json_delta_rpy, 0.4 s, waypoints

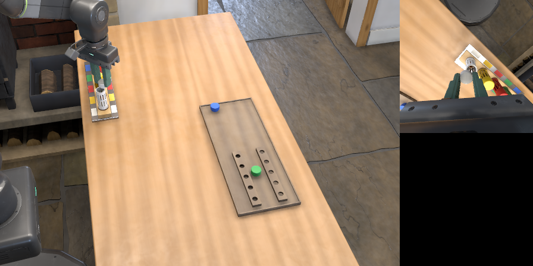R 412 257 130, 0 0 -100, -69 73 0, 24. Base. Camera 359 -895 1040, 20 68 -71, 96 -28 0

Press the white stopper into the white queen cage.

{"arm": {"position": {"x": -10.7, "y": 8.0, "z": -2.5}, "rotation": {"roll": 0.1, "pitch": 0.1, "yaw": 0.1}, "grip": 0.01}, "base": {"forward": 0.2, "left": -0.2, "turn_left": -0.1}}
